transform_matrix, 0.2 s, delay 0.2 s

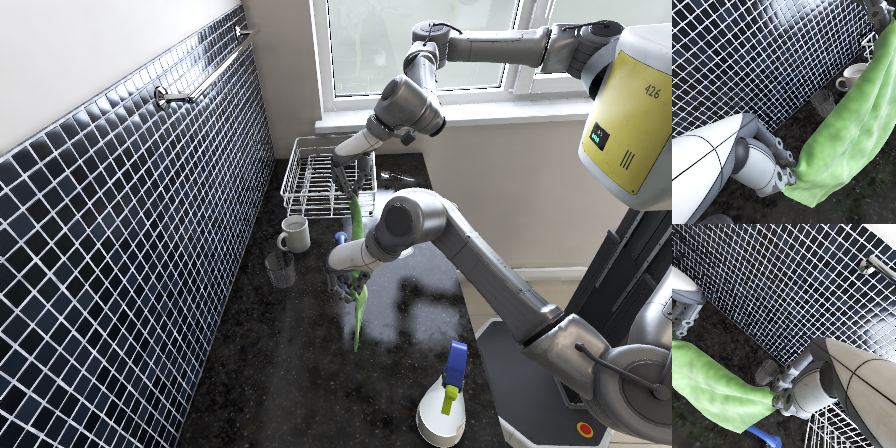R 684 12 1161, 5 1 -100, 99 14 5, 0, tips 17 41 135, 26 54 136, 6 54 137, -11 51 132. L 684 236 1081, 1 0 -100, -99 17 -1, 0, tips 17 -39 135, 26 -54 136, 5 -54 136, -11 -52 131. Camera 650 690 1633, 9 -76 -64, -100 -5 -8
right matrix: -0.140 0.989 0.051 0.684 0.990 0.139 0.013 0.012 0.005 0.052 -0.999 1.161; gripper: 0.000; thumb: 0.017 0.041 0.135; index: 0.026 0.054 0.136; middle: 0.006 0.054 0.137; ring: -0.011 0.051 0.132
left matrix: -0.167 -0.986 0.005 0.684 -0.986 0.167 -0.001 0.236 0.000 -0.005 -1.000 1.081; gripper: 0.000; thumb: 0.017 -0.039 0.135; index: 0.026 -0.054 0.136; middle: 0.005 -0.054 0.136; ring: -0.011 -0.052 0.131

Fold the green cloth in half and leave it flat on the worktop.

right matrix: -0.139 0.989 0.050 0.684 0.990 0.139 0.012 0.012 0.005 0.052 -0.999 1.161; thumb: 0.024 0.085 0.109; index: 0.018 0.028 0.122; middle: 0.005 0.039 0.128; ring: -0.011 0.052 0.131
left matrix: -0.168 -0.986 0.005 0.684 -0.986 0.168 -0.001 0.236 0.000 -0.005 -1.000 1.081; thumb: 0.023 -0.085 0.110; index: 0.017 -0.028 0.122; middle: 0.005 -0.040 0.128
